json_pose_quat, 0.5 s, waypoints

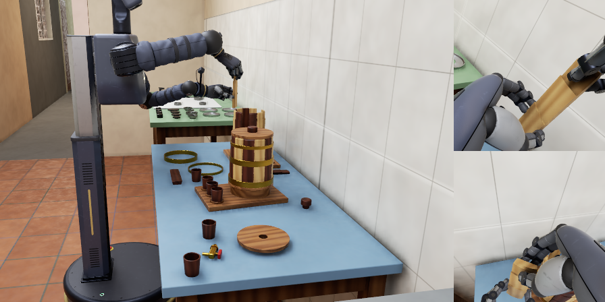R 565 202 375, 24 44 -86, 85 -53 -3, 5, tips 15 38 124, 24 58 125, 6 58 125, -10 41 62, -21 40 56. L 562 221 278, 84 -43 -34, -50 -86 -14, 33, tips 16 -23 124, 24 -70 125, 6 -71 125, -10 -43 56, -22 -42 51. Base. Camera 117 -1744 559, 20 94 -27, 98 -20 2
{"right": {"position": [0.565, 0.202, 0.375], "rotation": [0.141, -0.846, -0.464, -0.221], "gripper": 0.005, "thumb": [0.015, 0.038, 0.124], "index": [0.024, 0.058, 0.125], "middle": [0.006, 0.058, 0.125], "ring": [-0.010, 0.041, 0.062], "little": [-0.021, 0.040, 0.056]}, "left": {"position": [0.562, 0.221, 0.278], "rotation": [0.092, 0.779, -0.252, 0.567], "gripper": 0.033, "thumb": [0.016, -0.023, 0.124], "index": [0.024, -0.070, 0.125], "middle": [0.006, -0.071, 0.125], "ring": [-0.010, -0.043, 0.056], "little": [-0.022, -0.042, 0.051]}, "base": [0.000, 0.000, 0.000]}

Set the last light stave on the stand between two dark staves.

{"right": {"gripper": 0.000, "thumb": [0.018, 0.060, 0.115], "index": [0.022, 0.048, 0.122], "middle": [0.005, 0.047, 0.121], "ring": [-0.010, 0.042, 0.056], "little": [-0.021, 0.042, 0.052]}, "left": {"position": [0.562, 0.221, 0.279], "gripper": 0.040, "thumb": [0.015, -0.018, 0.124], "index": [0.024, -0.074, 0.125], "middle": [0.006, -0.075, 0.125], "ring": [-0.011, -0.042, 0.056], "little": [-0.021, -0.041, 0.052]}}
